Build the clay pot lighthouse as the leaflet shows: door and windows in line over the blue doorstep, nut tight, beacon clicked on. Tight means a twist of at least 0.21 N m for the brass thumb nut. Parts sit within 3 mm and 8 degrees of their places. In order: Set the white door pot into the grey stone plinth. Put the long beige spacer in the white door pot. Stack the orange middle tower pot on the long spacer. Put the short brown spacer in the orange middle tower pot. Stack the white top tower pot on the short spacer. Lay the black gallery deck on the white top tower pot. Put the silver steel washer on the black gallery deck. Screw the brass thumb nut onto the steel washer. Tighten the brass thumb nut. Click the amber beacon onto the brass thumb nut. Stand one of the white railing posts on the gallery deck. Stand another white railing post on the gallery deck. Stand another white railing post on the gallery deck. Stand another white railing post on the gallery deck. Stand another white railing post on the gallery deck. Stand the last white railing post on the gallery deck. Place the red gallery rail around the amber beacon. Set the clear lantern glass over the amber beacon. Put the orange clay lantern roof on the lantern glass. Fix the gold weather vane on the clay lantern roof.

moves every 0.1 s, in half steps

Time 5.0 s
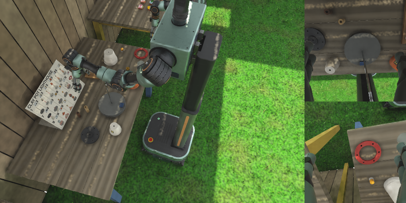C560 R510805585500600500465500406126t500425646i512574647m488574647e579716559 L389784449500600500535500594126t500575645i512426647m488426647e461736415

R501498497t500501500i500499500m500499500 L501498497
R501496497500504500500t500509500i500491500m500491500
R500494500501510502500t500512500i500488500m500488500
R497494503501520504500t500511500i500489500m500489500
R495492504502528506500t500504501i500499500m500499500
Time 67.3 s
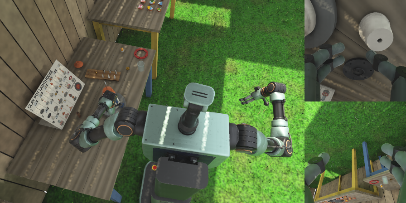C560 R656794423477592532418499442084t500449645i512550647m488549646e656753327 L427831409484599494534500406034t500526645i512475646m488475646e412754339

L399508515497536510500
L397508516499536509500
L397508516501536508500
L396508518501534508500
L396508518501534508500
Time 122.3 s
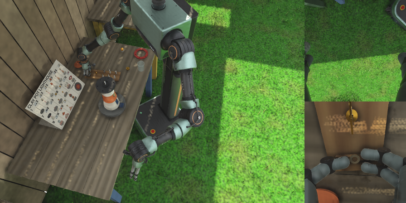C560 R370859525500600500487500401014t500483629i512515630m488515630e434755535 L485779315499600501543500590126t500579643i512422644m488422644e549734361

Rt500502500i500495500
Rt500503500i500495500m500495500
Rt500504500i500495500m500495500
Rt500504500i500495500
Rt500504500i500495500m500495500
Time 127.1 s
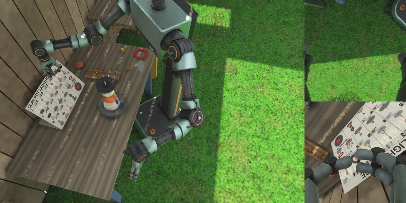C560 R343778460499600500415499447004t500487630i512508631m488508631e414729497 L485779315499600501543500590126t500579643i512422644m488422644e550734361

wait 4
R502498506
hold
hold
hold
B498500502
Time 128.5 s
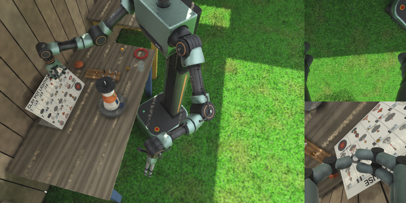C560 R354778456500600500419500441004t500487630i512508631m488508631e423730498 L507780321499600501536499593126t500579643i512422644m488422644e569734371

B443489545
B438487549
B436487551
B434486553
B437487551
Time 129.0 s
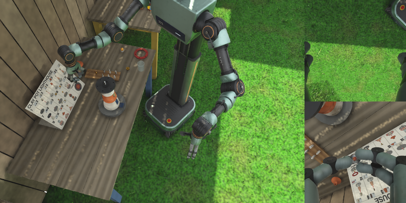C560 R387778450499600500431499428004t500487630i512508631m488508631e446729503 L561779345499600500519500598126t500579643i512422644m488422644e612734406

B438487551
B443488547
B449490541
B457492535
B466494528
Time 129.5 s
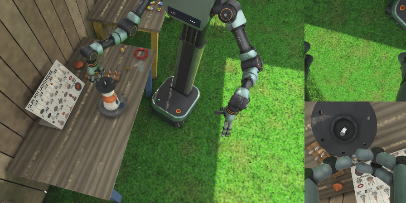C560 R417778450499600500444499417004t500487630i512508631m488508631e466728511 L606779375498600500502500600126t500579643i512422644m488422644e645734443

B476496520
B486498511
hold
hold
hold
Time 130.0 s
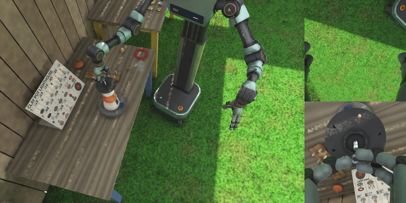C560 R423778450499600500448499415004t500487630i512508631m488508631e470728514 L615779383498600500498500600126t500579643i512422644m488422644e652735452

hold
hold
hold
hold
hold
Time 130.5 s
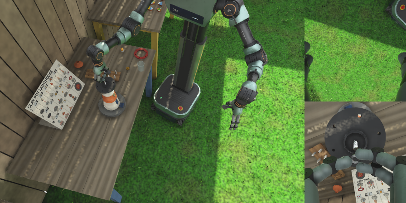C560 R423778450499600500447499415004t500487630i512508631m488508631e470729514 L615779383499600500498500600126t500579643i512422644m488422644e652734452

hold
R504500501 L499498503
R511500500499498498500
R509504501
R505508502
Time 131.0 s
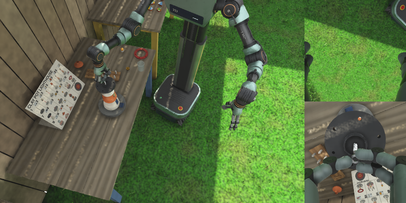C560 R424779449500600500448500414004t500487630i512508631m488508631e471729514 L615779383499600500498500600126t500579643i512422644m488422644e652734453

R501506504
hold
R499500503
hold
hold
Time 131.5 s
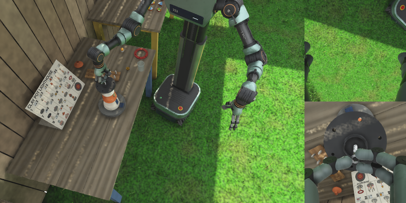C560 R424780449500600500448500414004t500487630i512508631m488508631e471729514 L615779382499600500498500600126t500579643i512422644m488422644e652734452

R501502504
R501508504
R499510504
R499508503
R499510504
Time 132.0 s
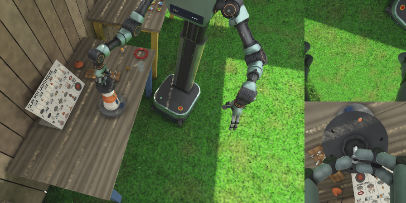C560 R424782449500600500448500414004t500487630i512508631m488508631e471730514 L615779383499600500498500600126t500579643i512422644m488422644e652734452

R501510504
R501510504
R499508504
R499508504
R499510504
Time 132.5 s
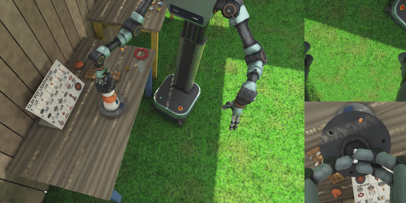C560 R424785449500600500448500414004t500487630i512508631m488508631e471730514 L615779382499600500498500600126t500579643i512422644m488422644e652734452

R499510504
R501510504
R501510504
R499510504
R499508504
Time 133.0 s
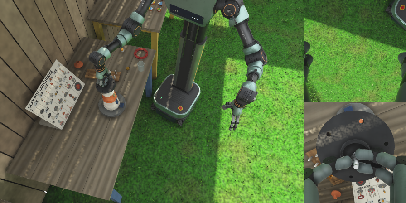C560 R424789449500600500448500414004t500487630i512508631m488508631e471730514 L615779382499600500498500600126t500579643i512422644m488422644e652734452

R499508504
R501508504
hold
R499500504
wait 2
Rt500504498m500497499
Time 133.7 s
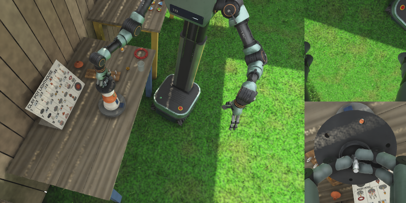C560 R424790449500600500448500414004t500487630i512508631m488508631e471730514 L615779382499600500498500600126t500579643i512422644m488422644e652734453

Rt500502498i500500499m500500499
Rt500499499i500504500m500504500
Rt500497500i500507500m500506500
Ri500507500m500506500
Ri500504500
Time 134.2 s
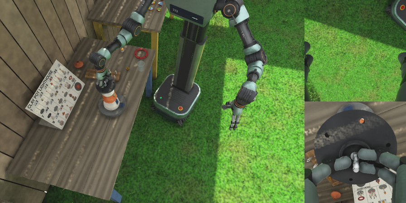C560 R424790449500600500448500414011t500485630i512514631m488513631e471730514 L615779383499600500498500600126t500579643i512422644m488422644e652734452

Rt500499500
hold
R501492502
R501474502
R501454504500498500500t500494500i500506500m500505500
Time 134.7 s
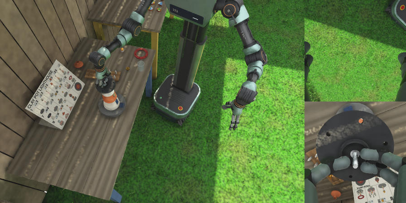C560 R424787449500600500448500414014t500484630i512515631m488515630e471730514 L615779382499600500498500600126t500579643i512422644m488422644e652734453

R500438506500496500500t500488501i500511500m500511500
R498436513500490500500
R493454534501478497500i500507500
R488480562501468496500
R485508584499464496500t500499499
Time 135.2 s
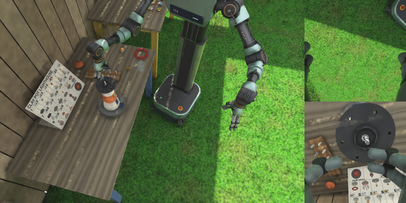C560 R423776455501600500462500407036t500472630i512526631m488526631e469734519 L615780382499600500498500600126t500579643i512422644m488422644e652734453

R483526595499464496500t500500499
R485540599501466496500
R488548596501468497500
R493558594501468497500
R501562585499470498500
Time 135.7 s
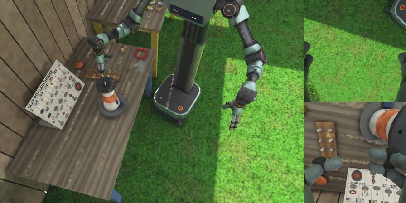C560 R420789483504600500497500400037t500472629i512526631m488526631e467747541 L615779383499600500498500600126t500579643i512422644m488422644e652734452

R508574580499470498500
R518578568499470498500
R529586558502468499500
R538588548500468500500
R547584543500470500500
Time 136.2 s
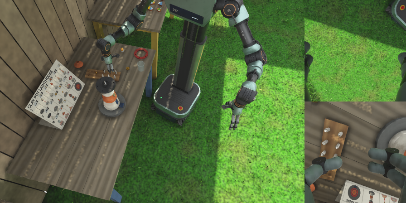C560 R428812499504600501526500403037t500472629i512526631m488526631e473756560 L615779383499600500498500600126t500579643i512422644m488422644e652734452

R551582548499470503500
R549576555499470503500
R549570565499470503500
R545564573499470503500
R540560581498468501500
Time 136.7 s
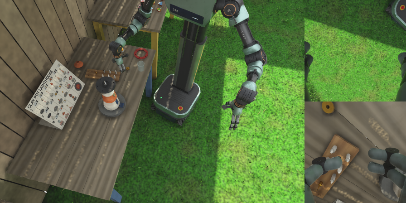C560 R441832515502600502552500415037t500472629i512526631m488526631e485762576 L615779383499600500498500600126t500579643i512422644m488422644e652734452

R537558585498466501500
R532554584499468503500
R531554580499468503500 L501498502
R524550568498468501500
R518542549498472501500
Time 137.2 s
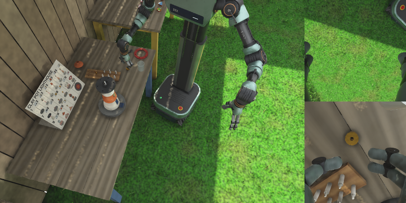C560 R449846535500600501576500434037t500472629i512526631m488526631e492760594 L615779383499600500498500600126t500579643i512422644m488422644e652734452

R509532531498478501500
R505524515498486501500
R502512506500492500500
R501504502500496500500
hold
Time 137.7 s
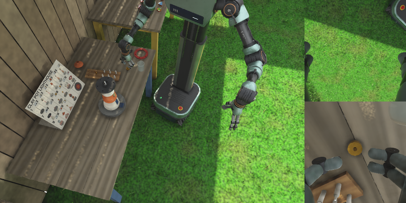C560 R450851538500600500582500442037t500472629i512526631m488526631e494759596 L615779383499600500498500600126t500579643i512422644m488422644e652734452

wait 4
R500500500
hold
hold
hold
R501514502
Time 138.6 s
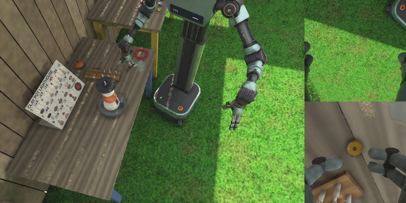C560 R450851537500600500582500442037t500472629i512526631m488526631e494759596 L615779383499600500498500600126t500579643i512422644m488422644e652734452

R501530502
R501542502
R500544500
R500532500
R501520502
